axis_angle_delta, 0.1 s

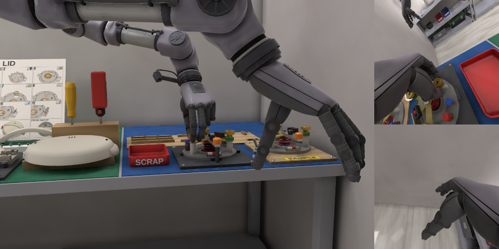R 622 -8 113, 0 0 -100, 100 0 0, 96, tips 15 -12 123, 26 105 124, 5 106 125, -16 106 122, -40 102 103. L 345 408 58, 0 1 -100, -58 81 1, 29, tips 16 -25 125, 22 -69 126, 5 -68 125, -11 -40 66, -27 -37 59. Base. Camera 627 -523 253, -30 94 -17, 95 30 -1

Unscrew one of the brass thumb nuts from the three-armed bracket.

right position: 0.0 -0.1 0.0
left position: 0.1 -0.1 0.1; rotation: -0.01 0.01 -1.00 27.0; gripper: 2.9; thumb: 0.0 0.0 0.0; index: 0.0 0.0 0.0; middle: 0.0 0.1 0.0; ring: 0.0 0.0 0.0; little: 0.0 0.0 0.0
base: 0.0 0.0 0.0
